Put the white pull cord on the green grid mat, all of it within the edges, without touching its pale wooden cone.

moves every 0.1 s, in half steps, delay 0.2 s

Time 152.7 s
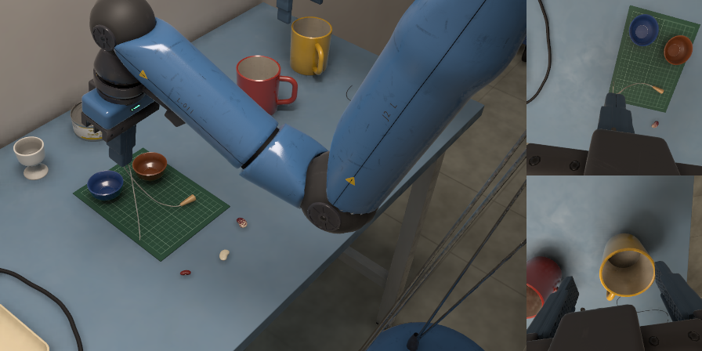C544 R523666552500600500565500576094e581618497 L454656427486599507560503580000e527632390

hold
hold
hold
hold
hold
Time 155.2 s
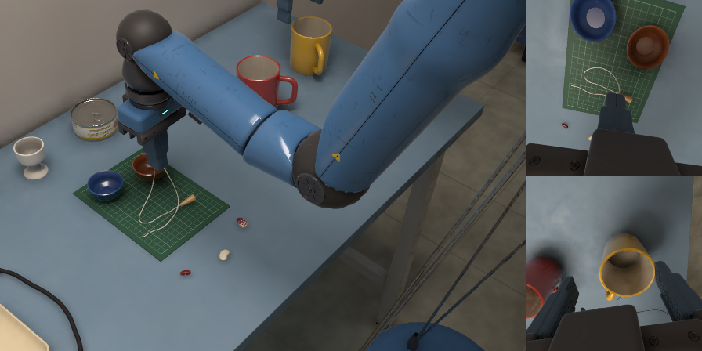C544 R523666552500600500565500576094e581618497 L460680447500600499560501580000e523629399

L465544458
L487544448
L509544446500500500500
L524538457
L530530472
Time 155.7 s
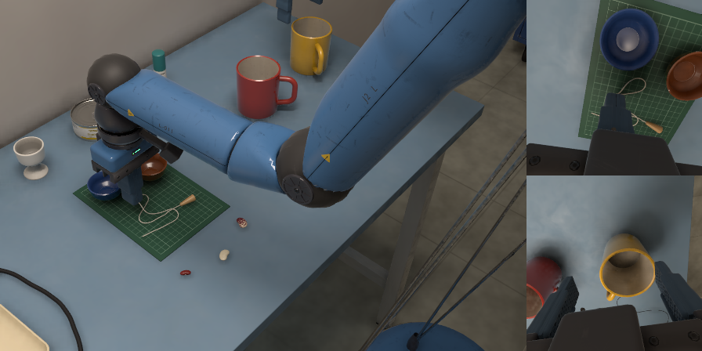C544 R523666552500600500565500576094e581618497 L454693437500600500561500580000e522630395

L526522485
L516514495
L507506498
L503502499
hold
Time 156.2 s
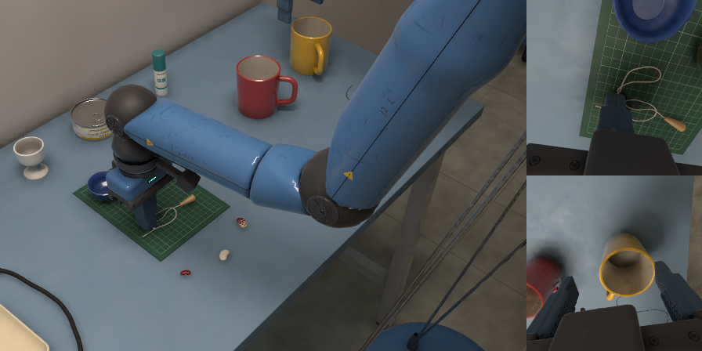C544 R523666552500600500565500576094e581618497 L459698433500600500561500580000e527632392

hold
L500498500500500500520
hold
L500500500
hold
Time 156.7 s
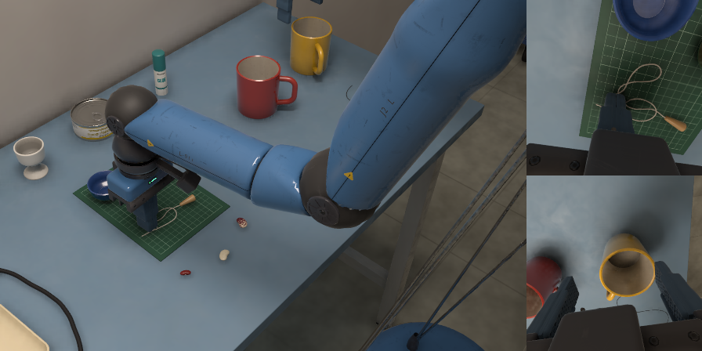C544 R523666552500600500565500576094e581618497 L459698433500600500561500580002e528632392

hold
hold
L501498498
L501488498
L502474501
L502448501
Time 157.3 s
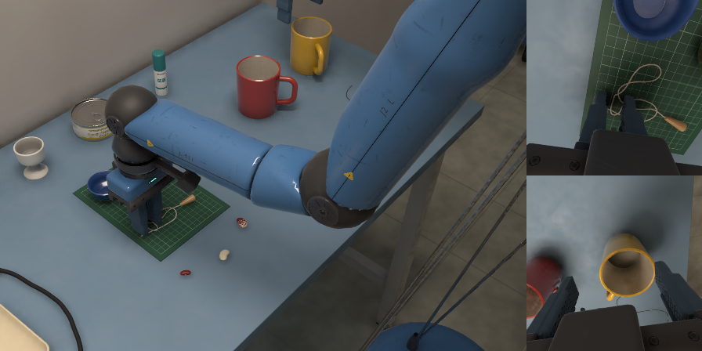C544 R523666552500600500565500576094e581618497 L459697432500600500560500580020e528632392

L505426497
L509414492
L514414490
L519416485502500501500
L523420482505500506500
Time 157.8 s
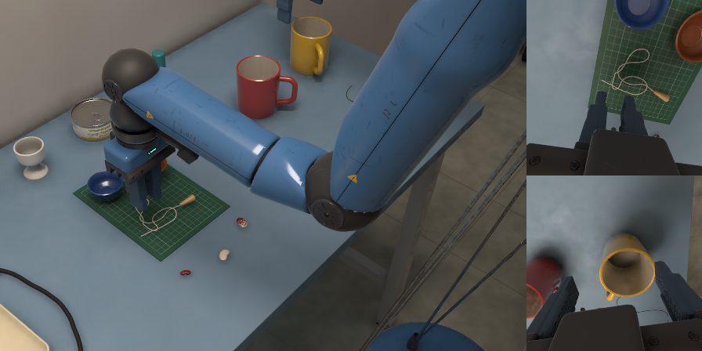C544 R523666552500600500565500576094e581618497 L461680431499600500560500580020e529632391

L519436485506500508500
L514456490505500510500
L508478494504500508500
hold
hold
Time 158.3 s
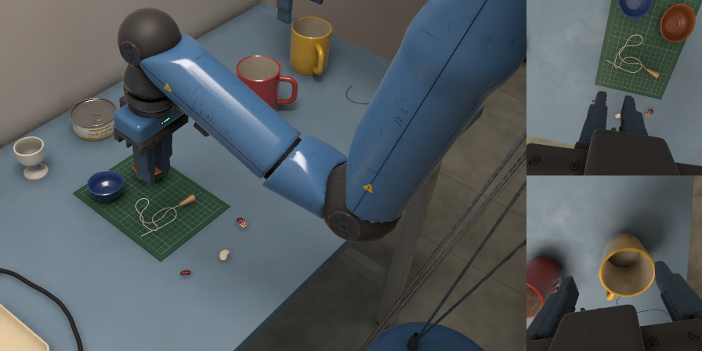C544 R523666552500600500565500576094e581618497 L465663428492600505560501580020e534634388

hold
hold
hold
hold
hold
hold
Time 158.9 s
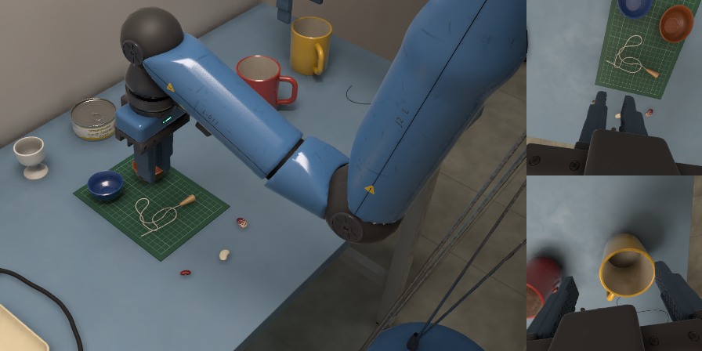C544 R523666552500600500565500576094e581618497 L465663428492600505560501580020e534634388

hold
hold
hold
hold
hold
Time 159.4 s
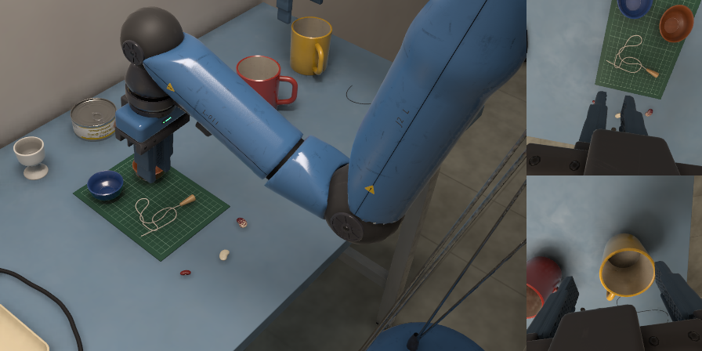C544 R523666552500600500565500576094e581618497 L465663428492600505560501580020e534634388

hold
hold
hold
hold
hold
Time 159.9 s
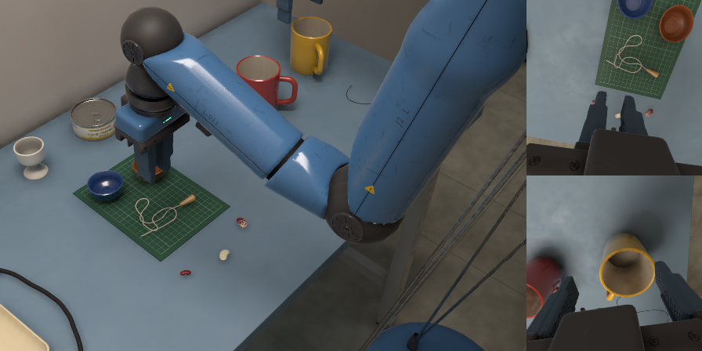C544 R523666552500600500565500576094e581618497 L465663428492600505560501580020e534634388

done
